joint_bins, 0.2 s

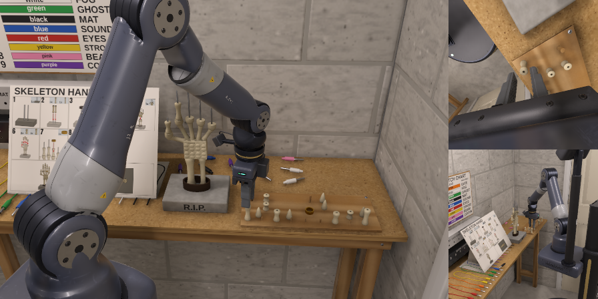R joints 28 39 93 0 48 -118, 447 -202 75, 0 0 -100, 100 0 0, 26. Torso joints 508. Base. Camera -329 -404 674, 82 28 -50, 31 -95 -1

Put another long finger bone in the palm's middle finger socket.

127 133 129 128 122 129 61 128 128 128 128
